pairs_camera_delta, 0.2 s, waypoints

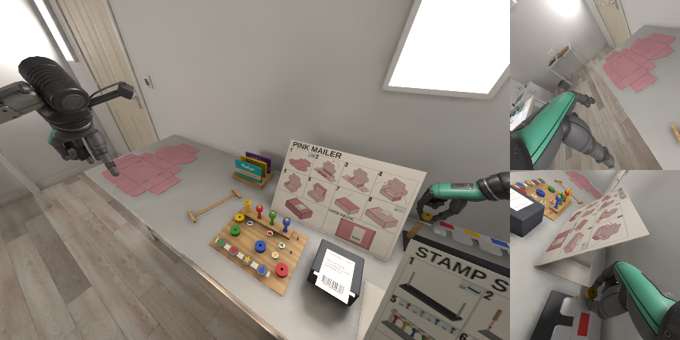R 549 140 548, 0 81 58, -71 -41 58, 8, tips 15 32 124, 15 66 125, 7 43 72, -10 40 64, -21 39 57. L -385 -14 442, 1 81 59, 84 32 -45, 96, tips 15 12 123, 24 -106 124, 6 -107 125, -10 -40 66, -21 -39 59. Base. Head 9 31. Camera 569, -1 -81 -58

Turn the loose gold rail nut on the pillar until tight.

R: position x=+0 y=+0 z=-1 rotation rx=+0.3 ry=+22.3 rz=+15.7 grip=-8 thumb thumb_x=+1 thumb_y=+14 thumb_z=-4 index index_x=+1 index_y=-14 index_z=-4 middle middle_x=+0 middle_y=+0 middle_z=-5 ring ring_x=+0 ring_y=+0 ring_z=-5 little little_x=+1 little_y=+1 little_z=-3 | L: position x=-1 y=+0 z=-1 thumb thumb_x=+2 thumb_y=+0 thumb_z=+0 index index_x=+0 index_y=+0 index_z=+0 middle middle_x=-1 middle_y=+0 middle_z=+0 ring ring_x=+0 ring_y=+0 ring_z=+0 little little_x=+0 little_y=+0 little_z=+0 | base forward=+0 left=+0 turn_left=+0.0 | head pan=-0.1 tilt=+0.0
